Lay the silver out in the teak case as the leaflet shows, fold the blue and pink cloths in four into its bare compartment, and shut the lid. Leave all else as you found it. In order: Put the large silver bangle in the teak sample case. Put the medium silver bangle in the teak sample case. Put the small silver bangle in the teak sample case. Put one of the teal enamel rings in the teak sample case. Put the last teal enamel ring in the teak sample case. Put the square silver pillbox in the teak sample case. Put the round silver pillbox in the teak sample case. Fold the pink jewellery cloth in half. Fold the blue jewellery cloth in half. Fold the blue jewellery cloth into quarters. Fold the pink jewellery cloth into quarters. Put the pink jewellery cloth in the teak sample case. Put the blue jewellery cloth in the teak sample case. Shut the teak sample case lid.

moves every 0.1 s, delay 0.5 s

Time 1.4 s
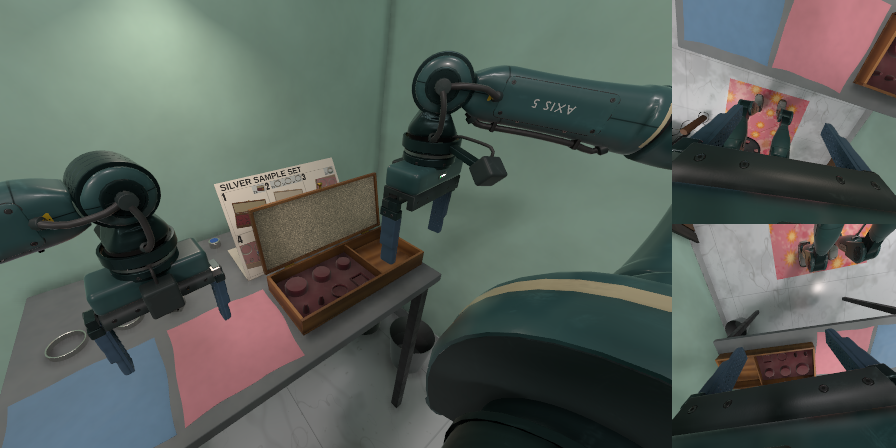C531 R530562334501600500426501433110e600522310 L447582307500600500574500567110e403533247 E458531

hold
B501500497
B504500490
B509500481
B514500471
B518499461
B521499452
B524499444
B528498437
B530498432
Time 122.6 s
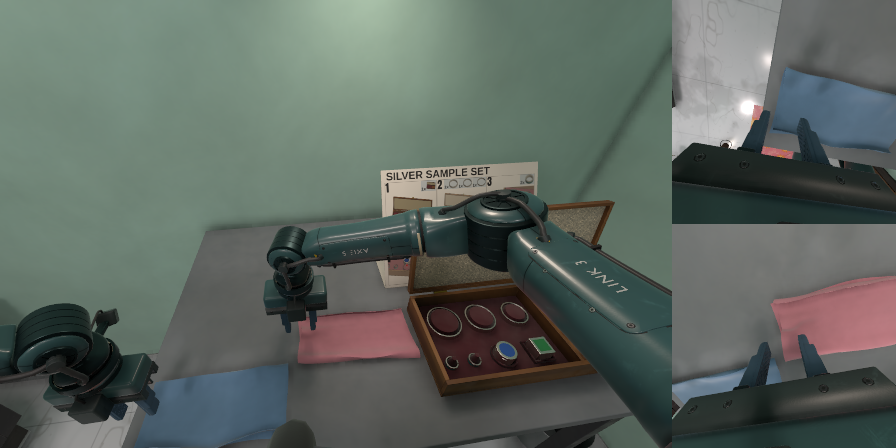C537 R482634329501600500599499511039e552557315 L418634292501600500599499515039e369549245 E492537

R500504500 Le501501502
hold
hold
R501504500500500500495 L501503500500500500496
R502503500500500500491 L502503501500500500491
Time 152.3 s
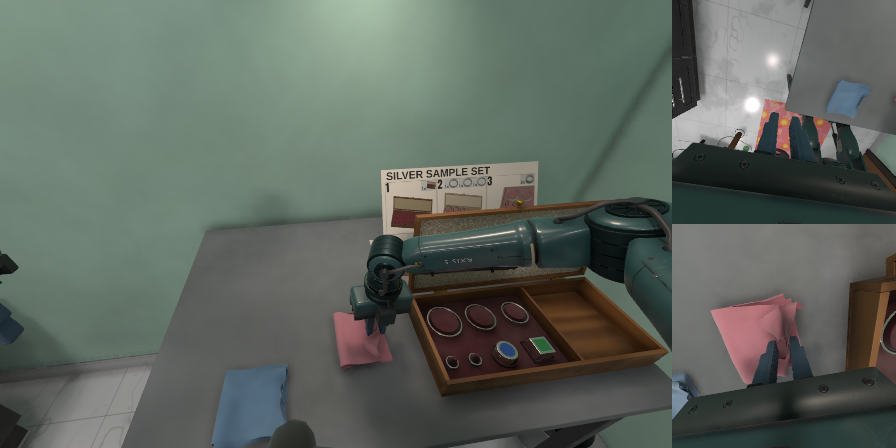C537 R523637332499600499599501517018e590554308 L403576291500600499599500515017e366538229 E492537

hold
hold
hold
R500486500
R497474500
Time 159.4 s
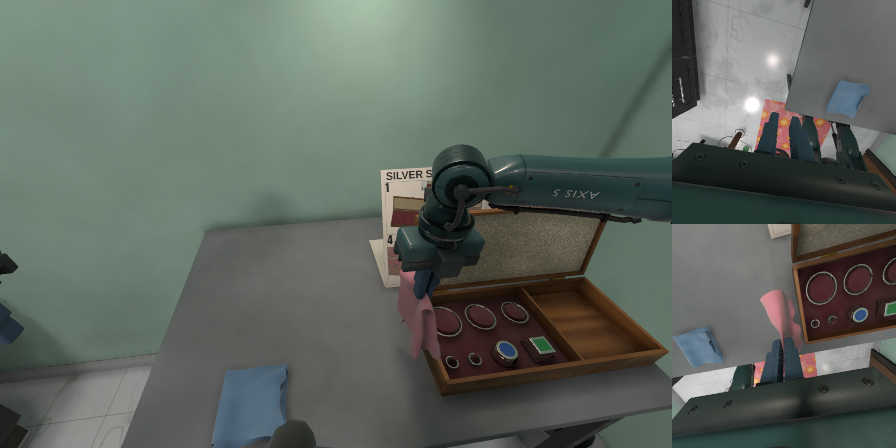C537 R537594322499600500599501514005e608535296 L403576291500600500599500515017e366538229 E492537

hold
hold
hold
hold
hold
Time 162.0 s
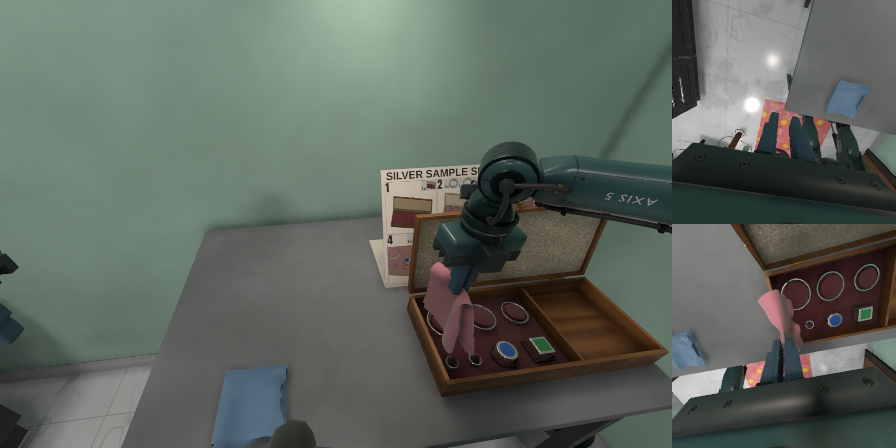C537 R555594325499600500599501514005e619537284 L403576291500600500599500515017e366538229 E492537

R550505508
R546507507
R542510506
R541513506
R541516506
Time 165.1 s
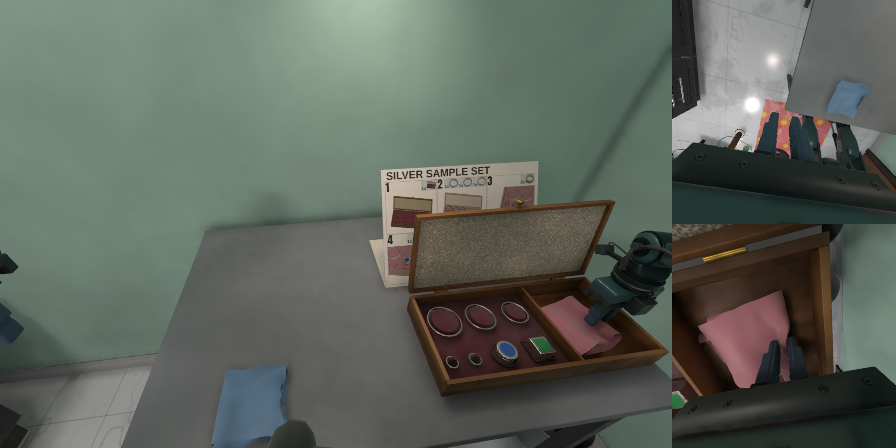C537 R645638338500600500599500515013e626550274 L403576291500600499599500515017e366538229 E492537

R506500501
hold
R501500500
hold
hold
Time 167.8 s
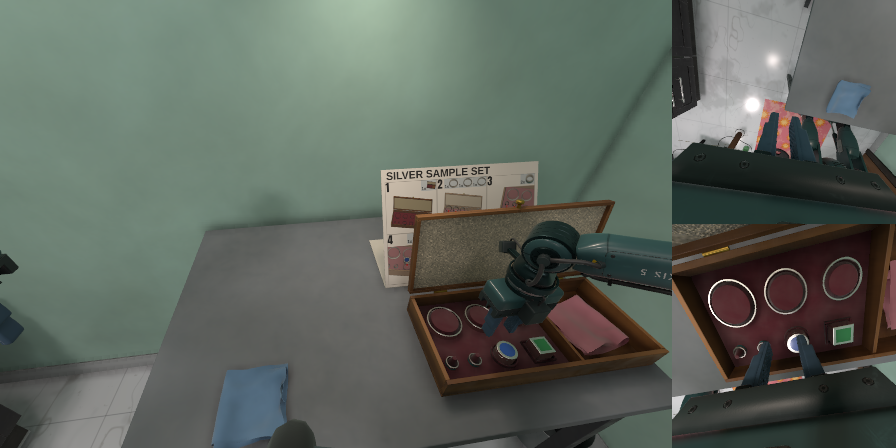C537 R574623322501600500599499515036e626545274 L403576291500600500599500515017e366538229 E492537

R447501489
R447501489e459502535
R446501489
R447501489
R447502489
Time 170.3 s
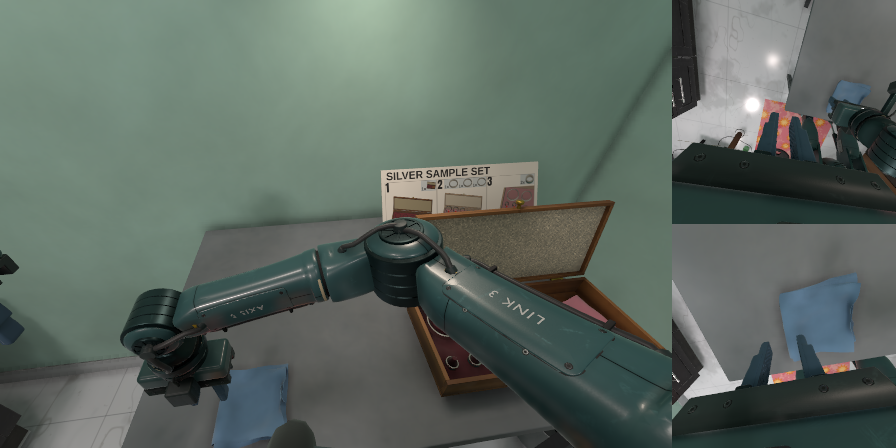C537 R448628296500600500599500514036e521559306 L403576291500600499599500515017e366538229 E492537

R506523499
R506526499
R504522500500500501500
R502520500
R501518500
R500511500
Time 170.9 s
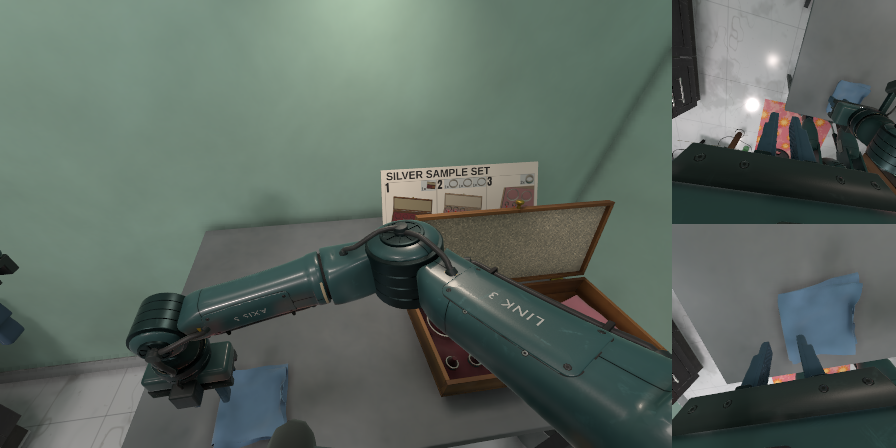C537 R449633296500600500599500515036e521562305 L403576291500600500599500515017e366538229 E492537

hold
hold
R501503500500499500495
R503503501500500500491
R503503501
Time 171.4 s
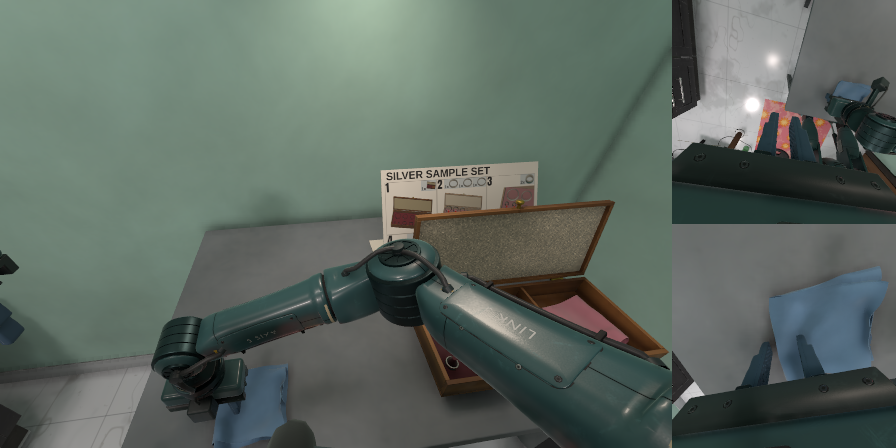C537 R450642296500600500599500514036e522567304 L403576291500600500599500515017e366538229 E492537

R502502500500500501493
R502503501
R502503501500500501496
R503503501
R502503500500500500494
R503503501
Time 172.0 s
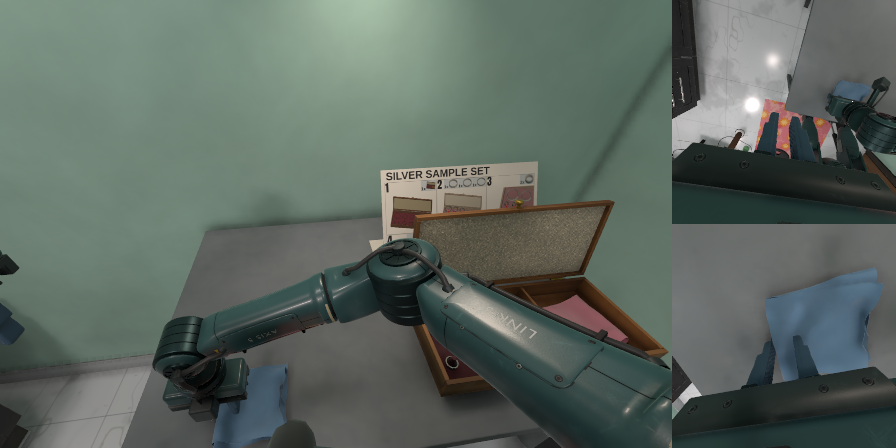C537 R451642296500600500599500514023e522566305 L403576291500600500599500515017e366538229 E492537

R503503501500500500494
R505503501500500500494
R507503501
hold
R504502501
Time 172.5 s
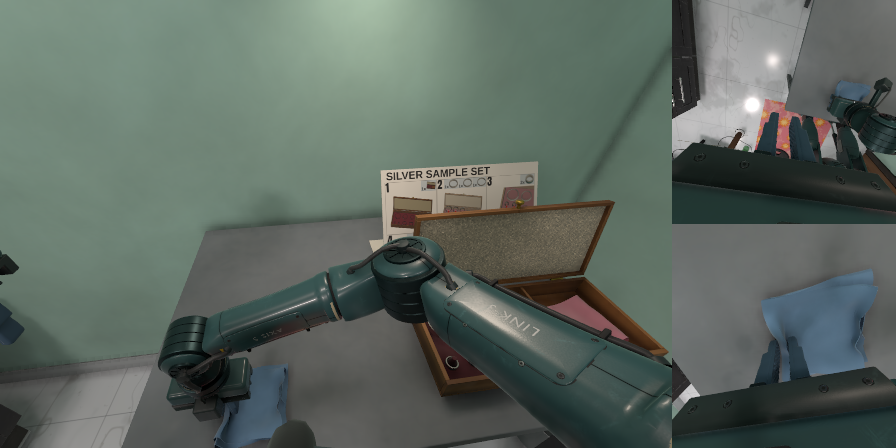C537 R452642296500600500599500515012e524566305 L403576291500600500599500515017e366538229 E492537

R503498501
R503492501
R501484501
R500480500500500500495
R500487500
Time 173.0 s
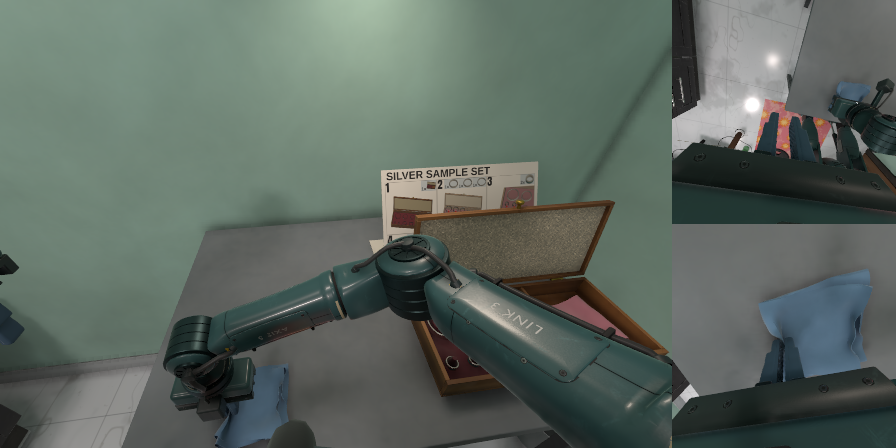C537 R453642296499600500599501515005e525566306 L403576291500600500599500515017e366538229 E492537

hold
R500500500
hold
hold
hold
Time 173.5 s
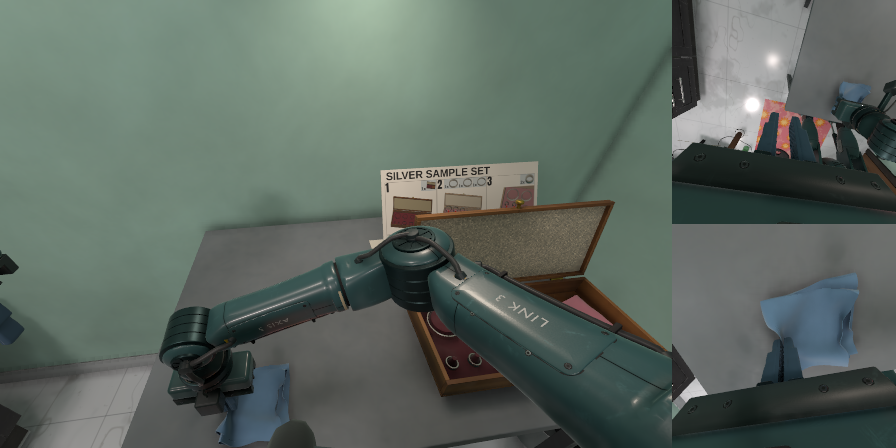C537 R454637296499600500599500515003e526563307 L403576291500600499599500515017e366538229 E492537

R505487501
R511472502
R515463503
R518460502
R521461505499500499500
R525463509
R533467515
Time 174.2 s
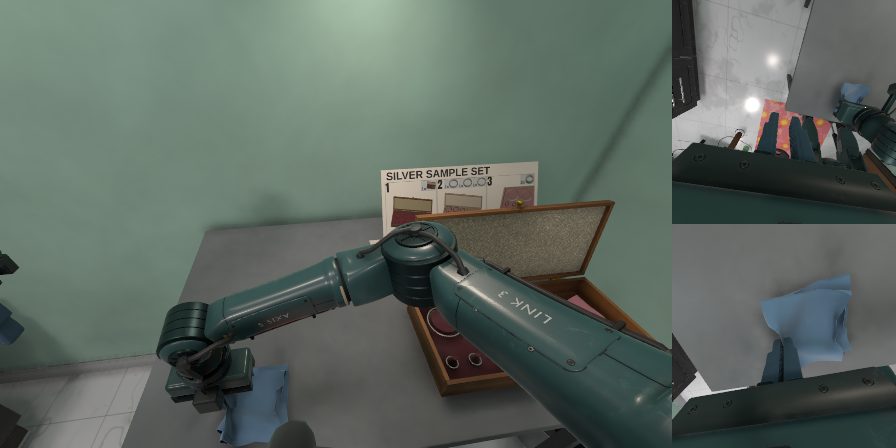C537 R455632296499600500599501515003e529559309 L403576291500600499599500515017e366538229 E492537

R540472520
R544474524
R545476525
R547479524
R549482523
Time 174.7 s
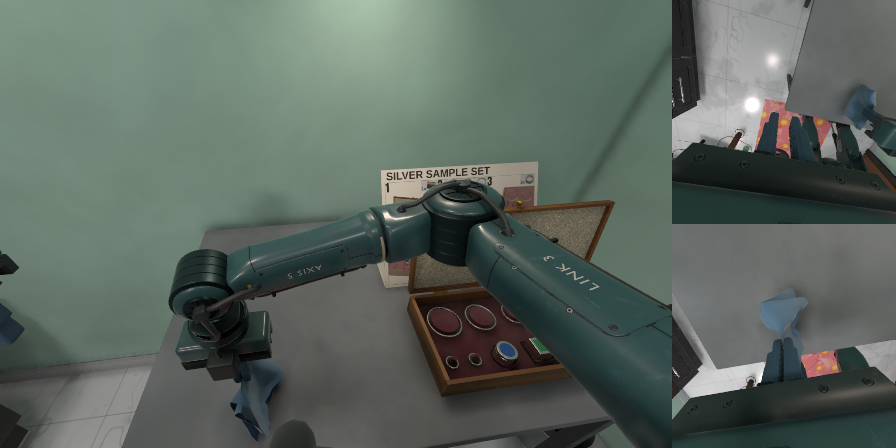C537 R467611300499600500599501515003e543548315 L403576291500600500599500515017e366538229 E492537

R551486519e552489490
R553491515 Le500499499
R556495512
R555498509
R548501507
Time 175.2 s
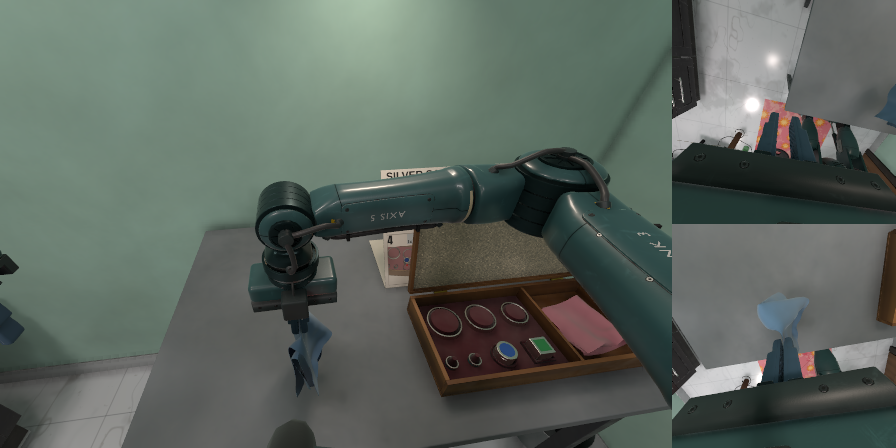C537 R491598312499600500599501515003e570541315 L403576291500600500599500515017e366538228 E492537

R538500506
R522500503
hold
hold
hold
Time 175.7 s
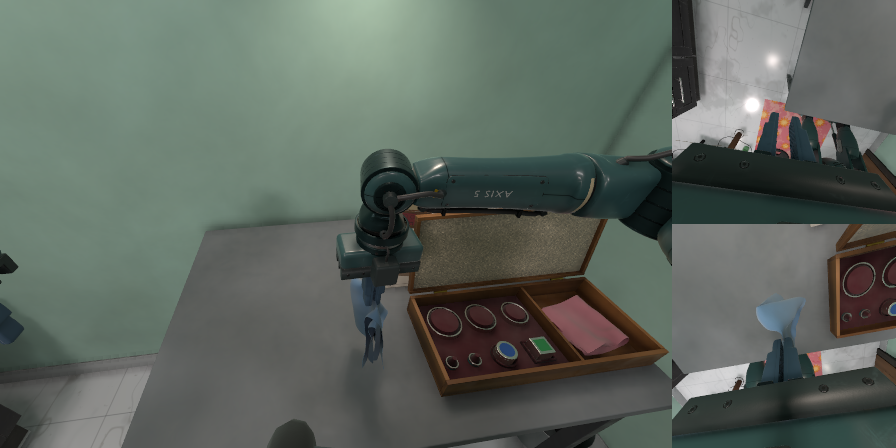C537 R520594320499600500599501515003e597539305 L403576291500600500599500515017e366538228 E492537

hold
hold
R500500500
hold
hold
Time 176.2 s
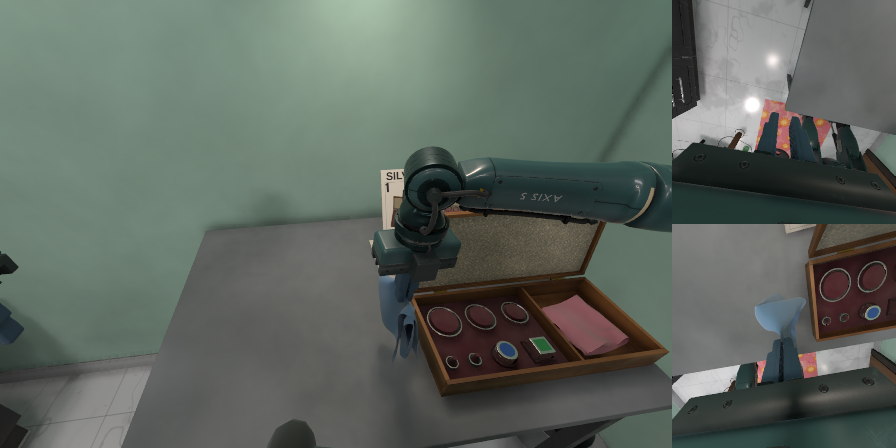C537 R528594321500600500599500515003e601539302 L403576291500600500599500515017e366538228 E492537

hold
hold
hold
hold
hold
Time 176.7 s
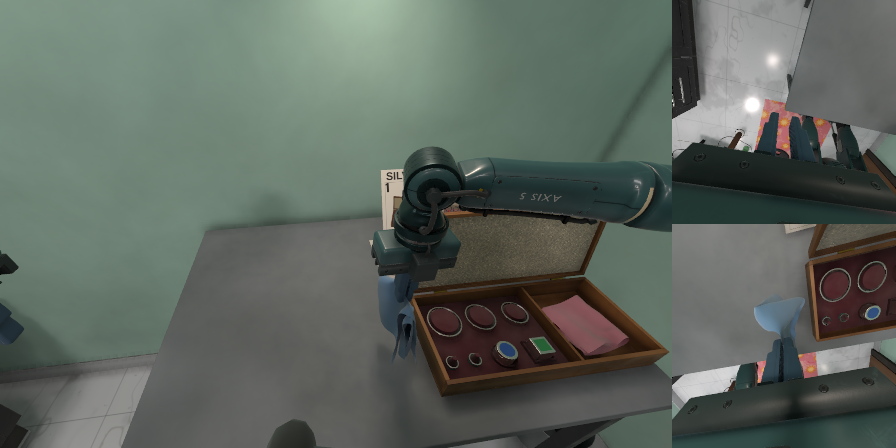C537 R528594321500600500599500515003e601539302 L403576291500600499599500515017e366538228 E492537

hold
hold
hold
hold
hold
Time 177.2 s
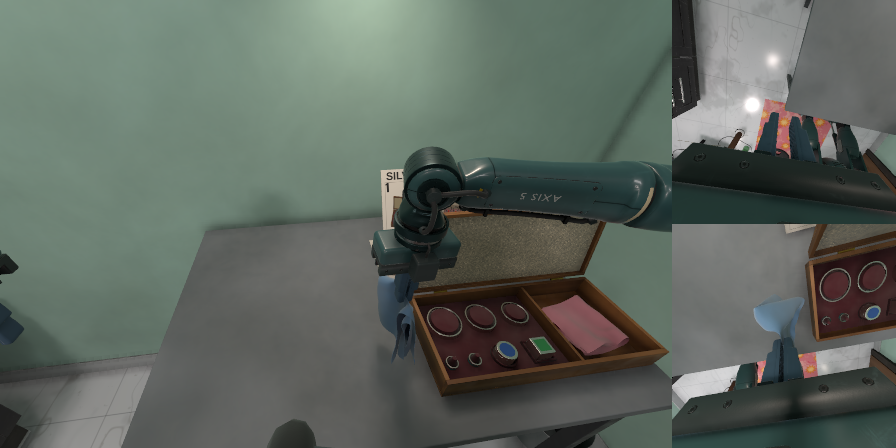C537 R528594321500600500599500515003e601539302 L403576291500600500599500515017e366538228 E492537

hold
R518500503
R538500506
R550500507499501501500
R555500508
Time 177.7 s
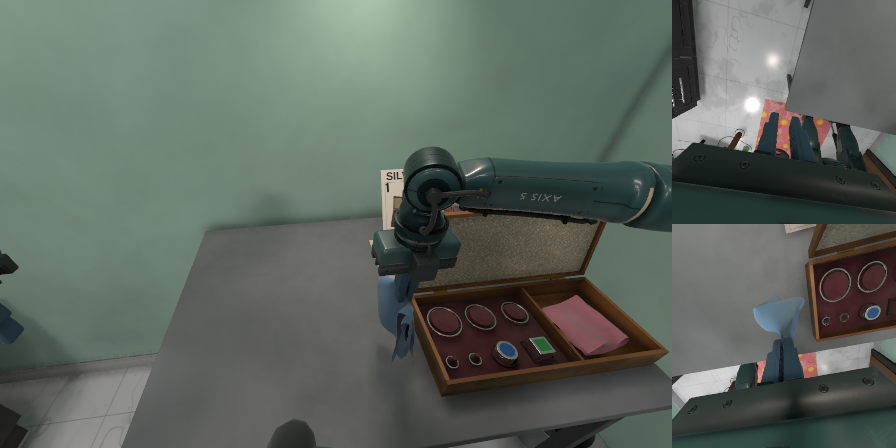C537 R528594321500600500599500515003e601539302 L403576291500600500599500515017e366538228 E492537

R557499509
R557499509
R556499509
R557500509
R557500508
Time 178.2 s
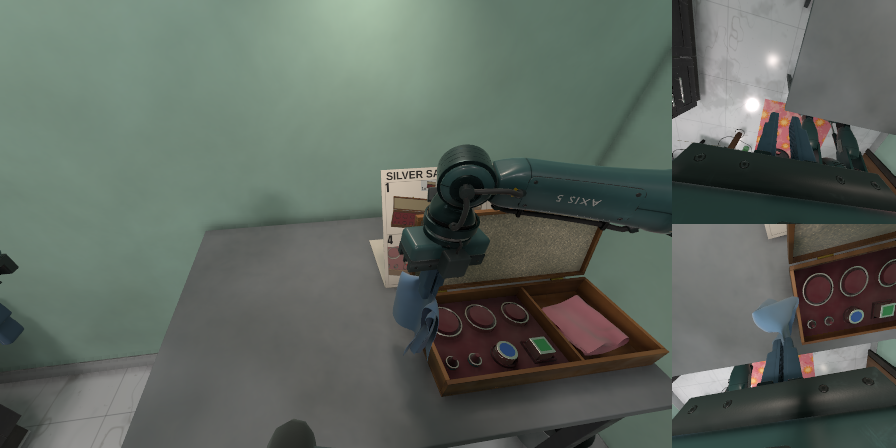C537 R545594323499600500599501515003e615541290 L403576291500600500599500515017e366538228 E492537

R556501508
R554502508
R552504508
R548507508
R545510507
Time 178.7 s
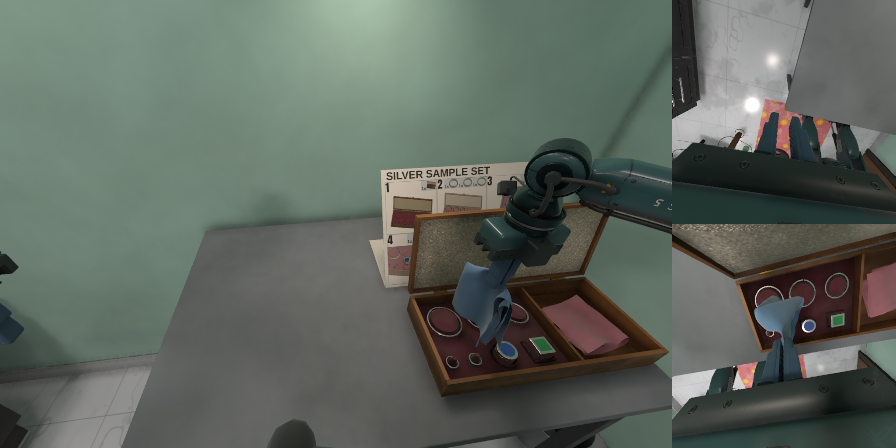C537 R576594328499600499599501514003e627543271 L403576291500600500599500515017e366538228 E492537

R544512506501500498500
R543514506
R539517506
R534520505
R527523504
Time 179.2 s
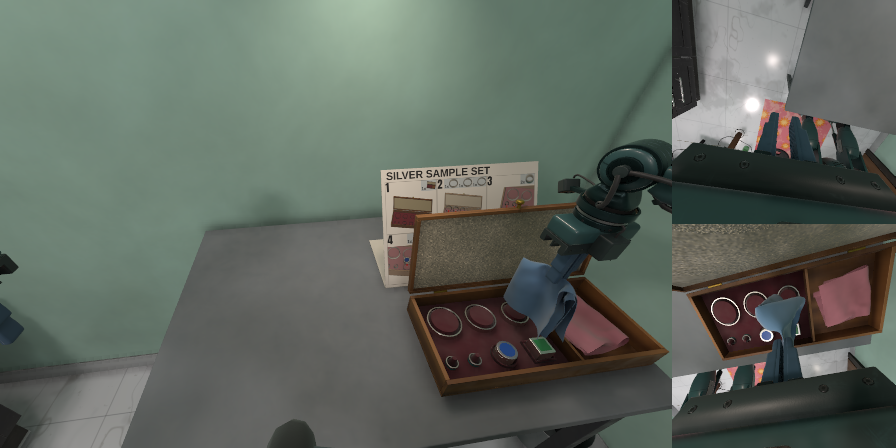C537 R604596332499600499599502514003e631543262 L403576291500600500599500515017e366538228 E492537

R522526503
R519527503
R519527503
R519526502e498501508
R518526502
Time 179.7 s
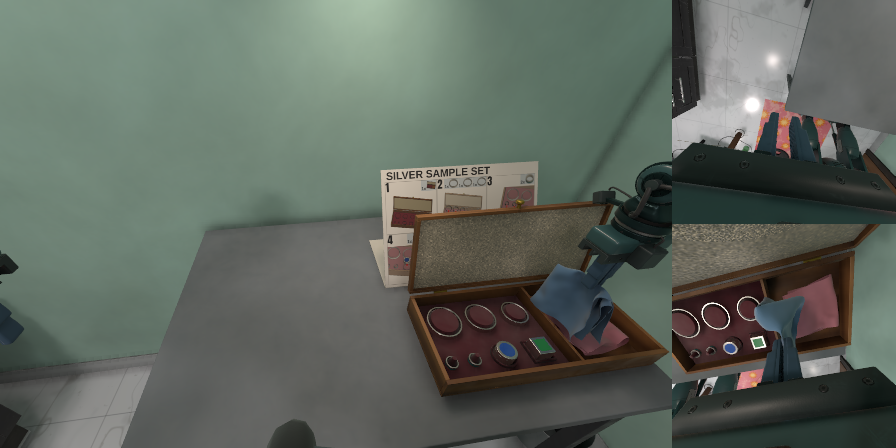C537 R625605335500600499599501514003e631545261 L403576291500600500599500515017e366538228 E492537

R518526503
R518526502
R517522502500500499500
R515519502
R514517502
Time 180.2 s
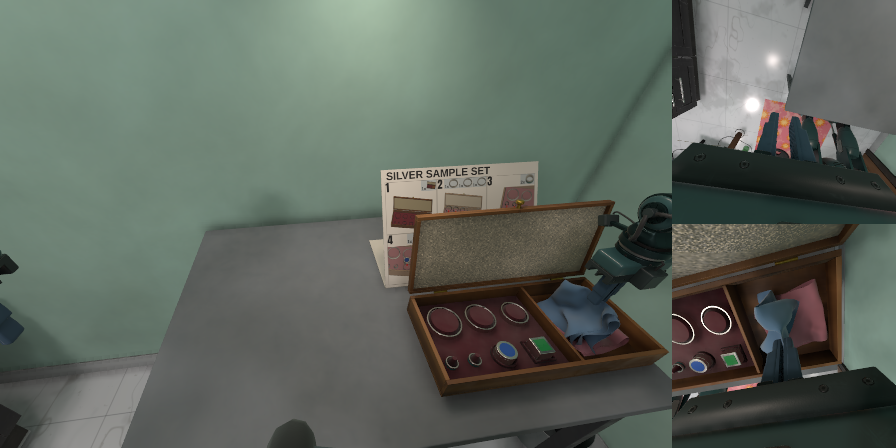C537 R635621336499600500599501514003e630547265 L403576291500600500599500515017e366538228 E492537

R512515502500500500510
R508509501
hold
hold
hold
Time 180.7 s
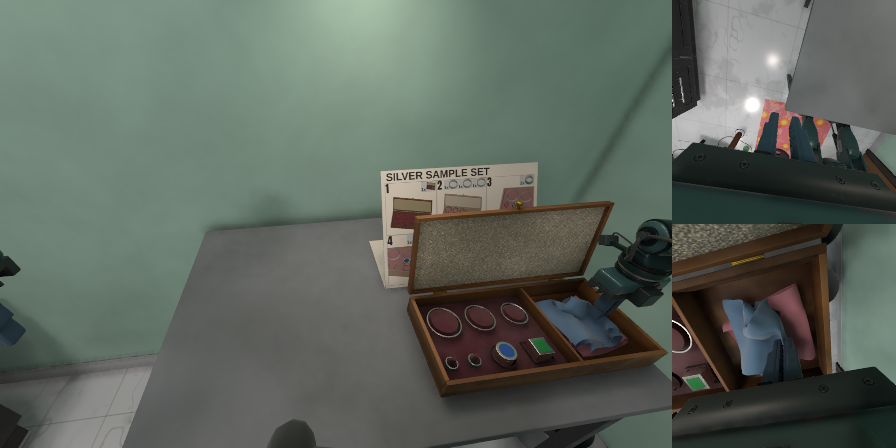C537 R644633338500600499599501514003e627551271 L403577291500600500599500515017e366538228 E492537

R502500500
R503500501
R505500501
R506500501
R507500501
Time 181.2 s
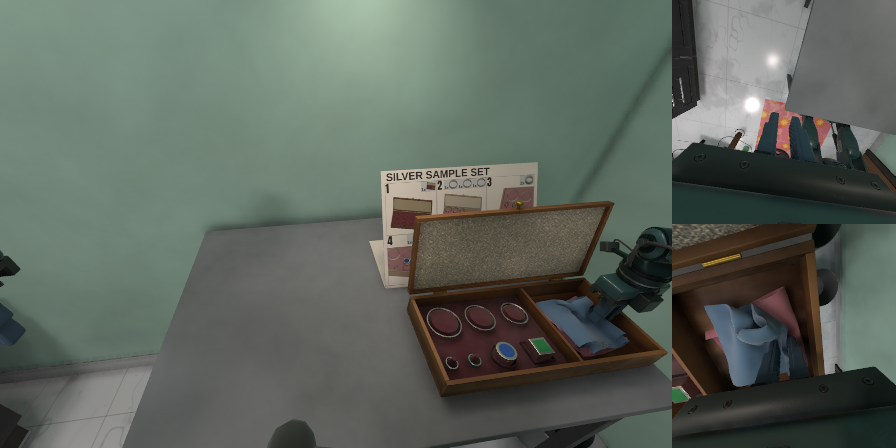C537 R646636338499600500599501514013e626552272 L403577291500600500599500515017e366538228 E492537

R507500501
R507500501
R505500501
R503500501
hold
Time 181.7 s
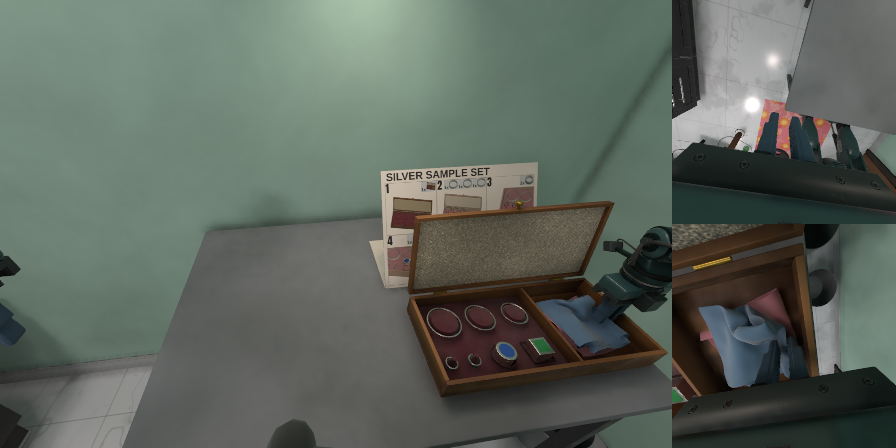C537 R649636338499600500599501514013e625553274 L403577291500600500599500515017e366538228 E492537

hold
R500487500
R499473501
R494463505
R488458509500500500530
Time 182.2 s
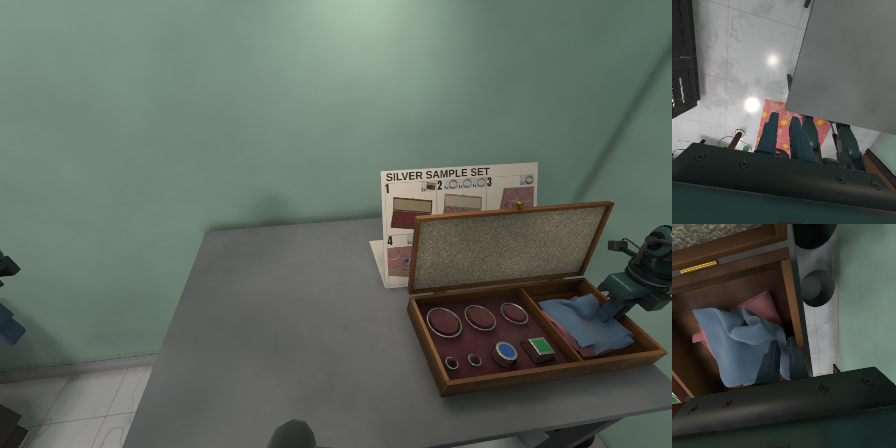C537 R651637339499600499599501514012e624554275 L403577291500600500599500515017e366538228 E492537

R481455513
R475454515e500486502 Le501500500
R471455515e499487506
R469456516e495489508
R467458516e494489512
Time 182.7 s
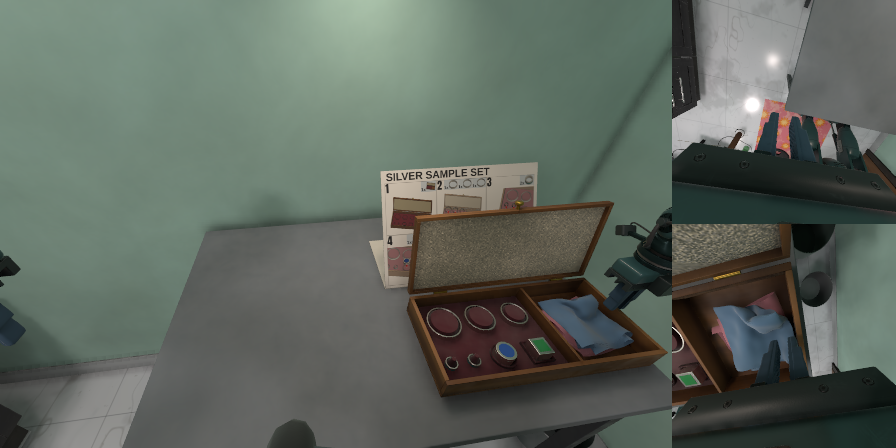C537 R649622341500600500599500514013e627549271 L403577291500600499599500515017e366538228 E492537

R465459517
R464461518
R463463518
R462465520
R460466521500501500500
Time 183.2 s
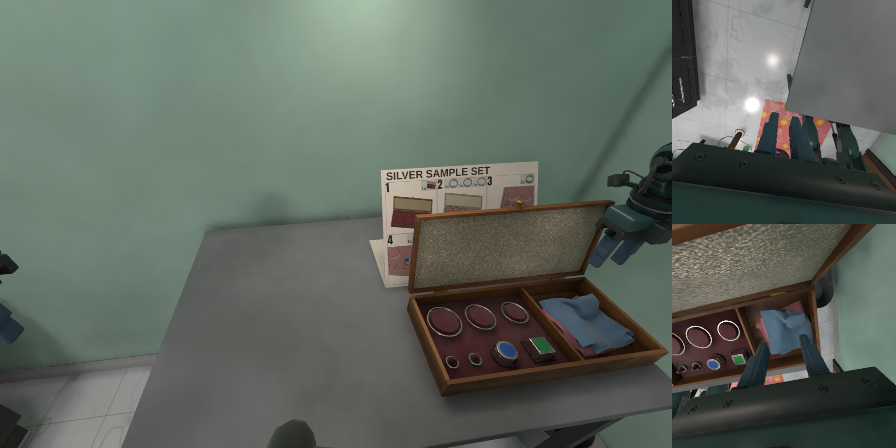C537 R633597349500600500599500514043e625542274 L403576291500600500599500515017e366538228 E492537

R459470523
R460474526
R466484525
R475492522
R486497513
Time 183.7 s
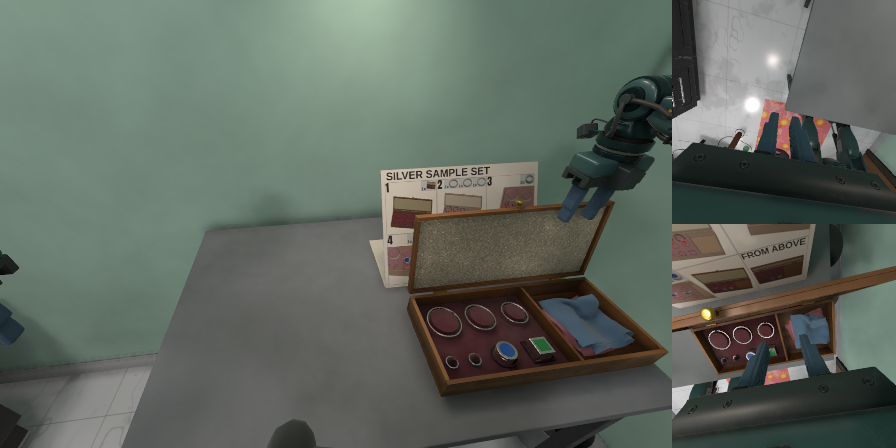C537 R615579358500600500599500514043e620537283 L403576291500600500599500515017e366538228 E492537

hold
hold
hold
hold
R509496490
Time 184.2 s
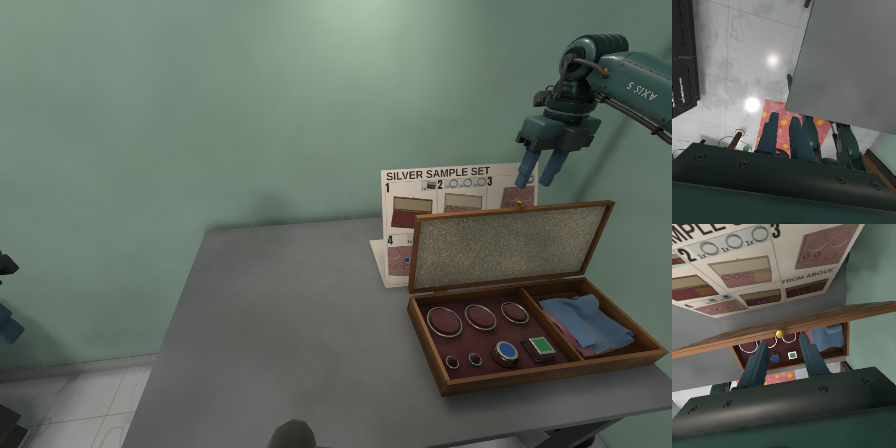C537 R597569370499600499599501514043e605531298 L403576291500600499599500515017e366538228 E492537

R519494479500500500467
R528507473
R532525472501500501500
R532539476505499501500
R529544481509499501500
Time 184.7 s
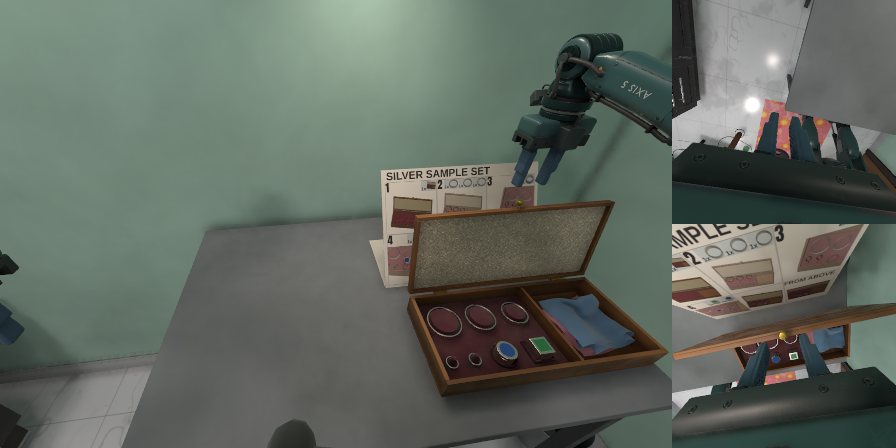C537 R598569369500600499599500514043e607531296 L403576291500600499599500515017e366538228 E492537

R527546484510500502500
R526548486510500502500
R526549487511500502500
R527548487511499502500
R529547486511500502500
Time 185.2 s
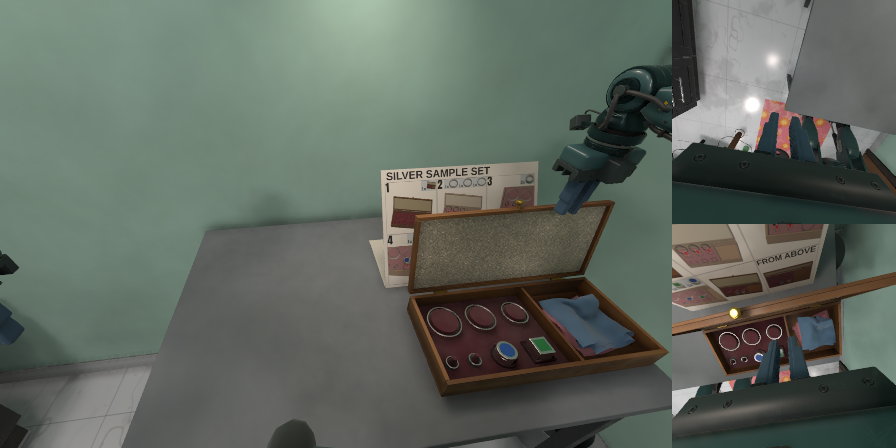C537 R614582356499600507599500514009e623539278 L403576291500600499599500515017e366538228 E492537

R530545486511500502500
R532541485511500502500
R535536484511500501500
R531525488509500501500
R523517494506500500500
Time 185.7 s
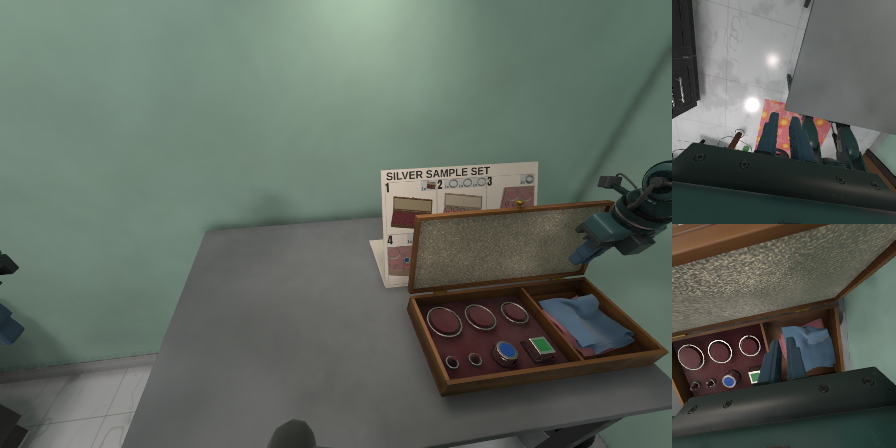C537 R629608349496596526599500514009e631545260 L403576291500600500599500515017e366538228 E492537

R511517504
R502519512
R498518514
R499514511
R499512510500500500497
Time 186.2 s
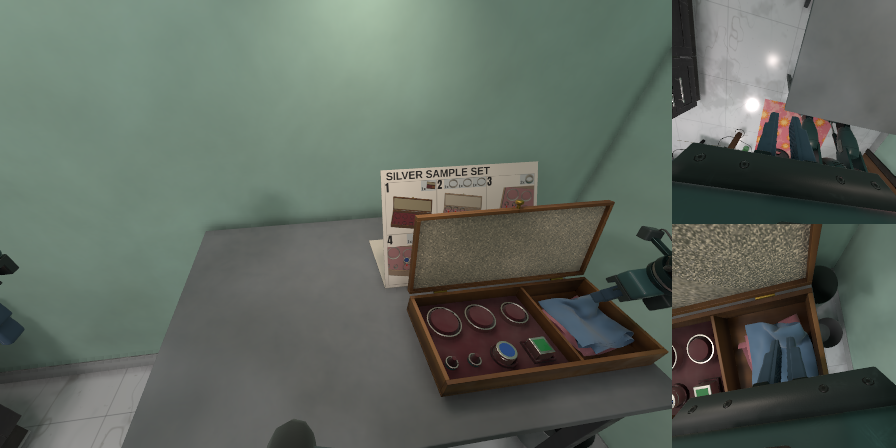C537 R645625343494590542599500515009e633545252 L403576291500600500599500515017e366538228 E492537

R499511510e495503514
R499507507500500500506e497501511
R500500503
R500491498
R500481495
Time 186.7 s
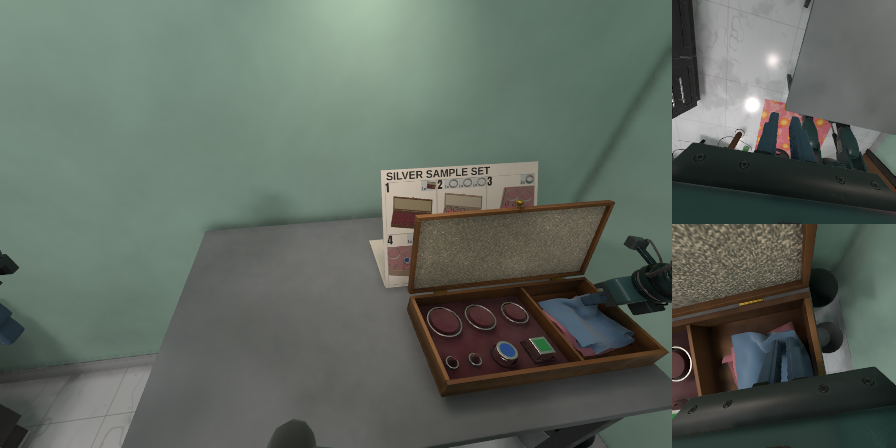C537 R645633349494590543599500515003e631549261 L403576291500600500599500515017e366538228 E492537

R500475495
R500473494
R501473494
R501474495
R500484497
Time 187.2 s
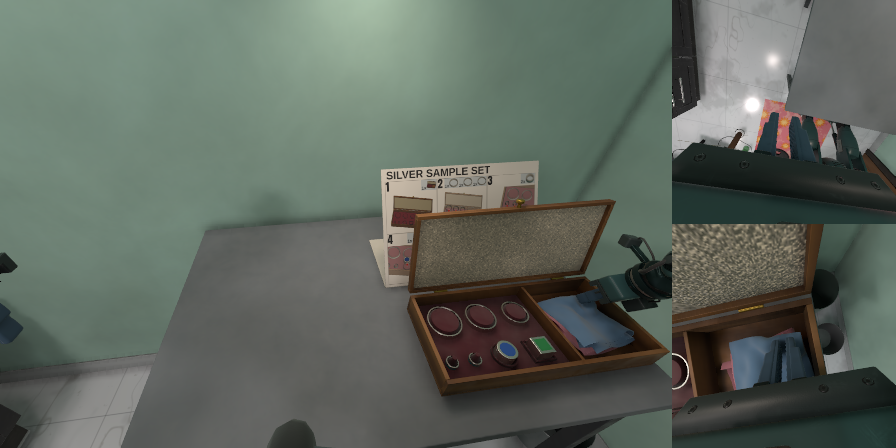C537 R645631350494590543599500515008e631547261 L403575291500600500599500515017e366537228 E492537

hold
hold
hold
R500500500
hold
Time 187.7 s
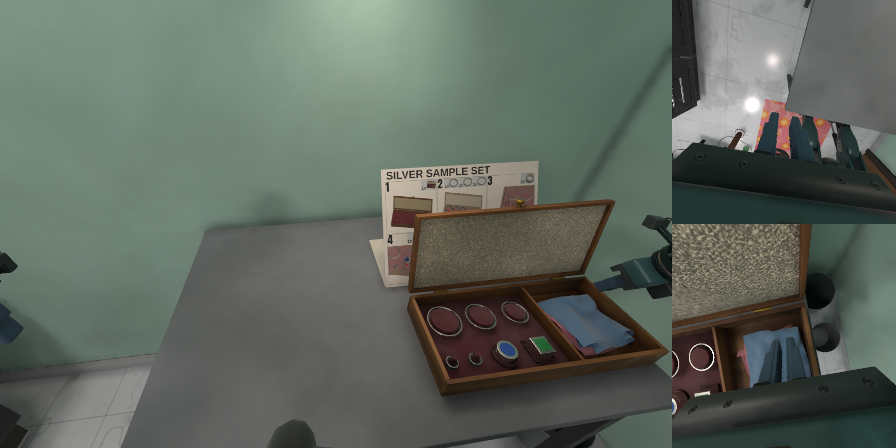C537 R646618347494590543599500515008e633545254 L403575291500600500599500515017e366537229 E492537

hold
R494488502
R487474505499500500534
R479463509498500500500
R474459511497500500500
R469457512496500500500
R466458513496500500500
R465461514497500499500
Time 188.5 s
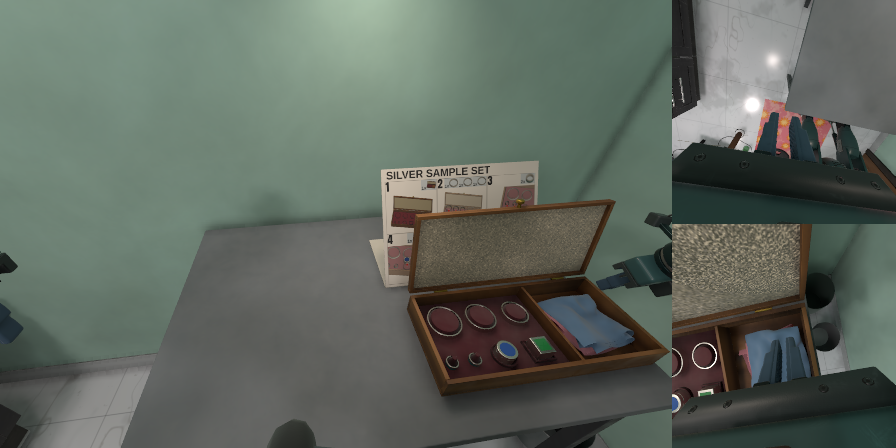C537 R644614347494590543599500515008e633545253 L403575291500600499599500515017e366537228 E492537

R463462515497500499500
R462463516497500500500
R461465517497500500500e488487530
R461468518496500500500
R460471518497500500500
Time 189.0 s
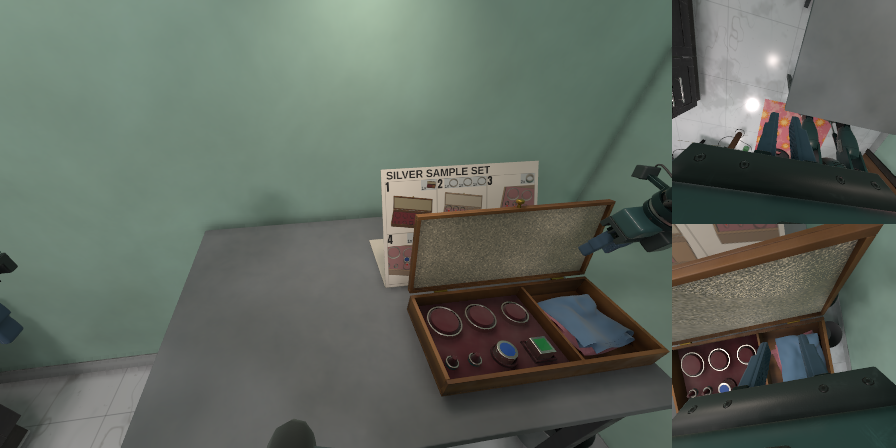C537 R628592353494593537599500515042e632543259 L403575291500600500599500515017e366537228 E492537

R464481518497500500500
R473490516498500499500
R484496510
hold
hold
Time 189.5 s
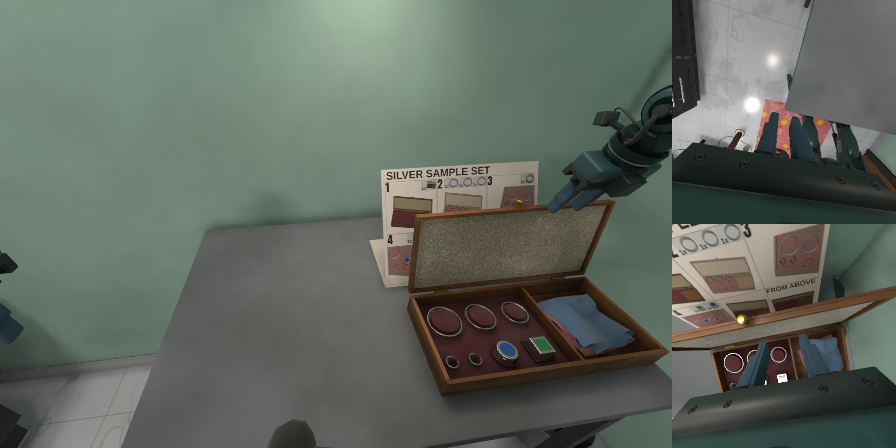C537 R607573362495595531599500515042e625537275 L403576291500600500599500515017e366538228 E492537

hold
hold
R500509501
R500517502
R500520503
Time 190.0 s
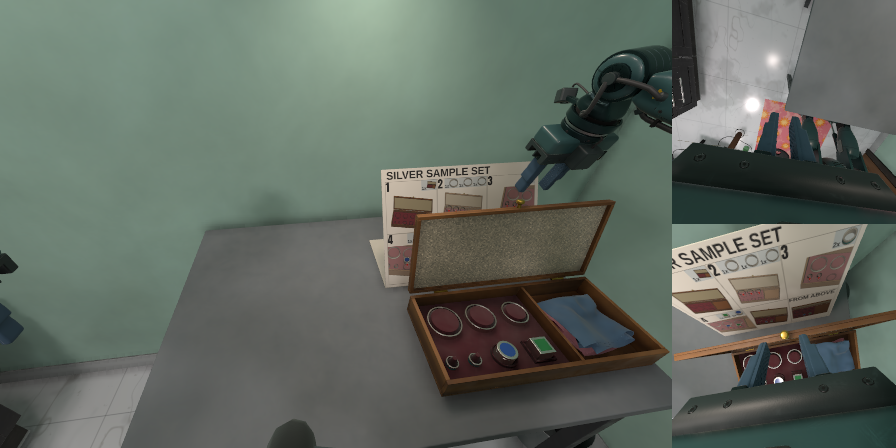C537 R597569367496596529599500515042e621535281 L403576291500600499599500515017e366538228 E492537

R500519504
R499518505
R499516504
R499510503
hold
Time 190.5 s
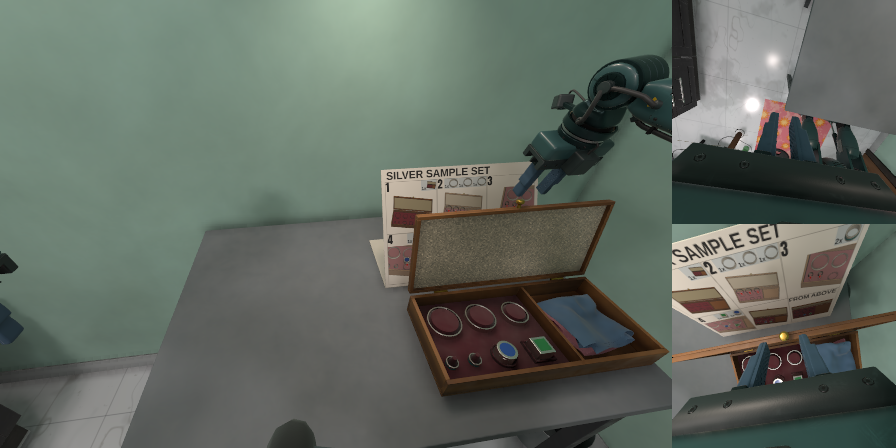C537 R597574368496596529599500515042e621537281 L403576291500600500599500515017e366538228 E492537

R500502500
R500502500499500500468
hold
hold
hold
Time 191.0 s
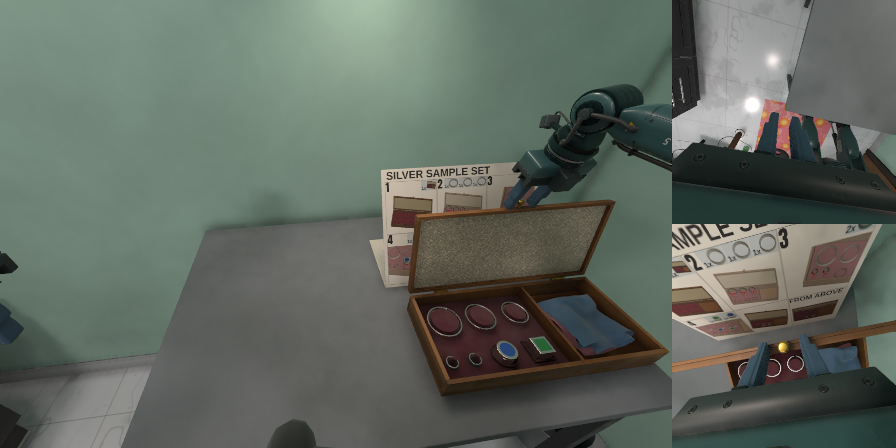C537 R597581370496596529599500514042e621538282 L403576291500600500599500515017e366538229 E492537

hold
R500502500500500500500
hold
R501502499500500500493
hold
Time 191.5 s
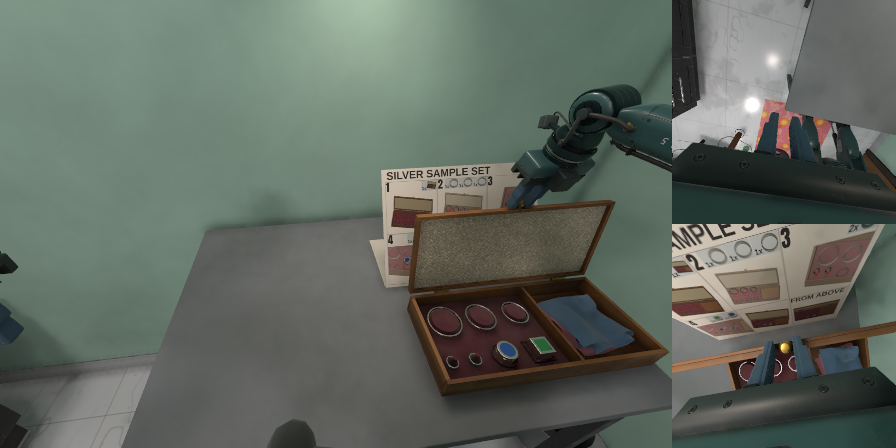C537 R597581370495596529599500515020e621538283 L403576291500600500599500515017e366538228 E492537

hold
hold
R500502500
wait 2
R502499486502500500500
R504497471504500501500
R506498457505500502500
R507501450506500502500
R507506448507500501500
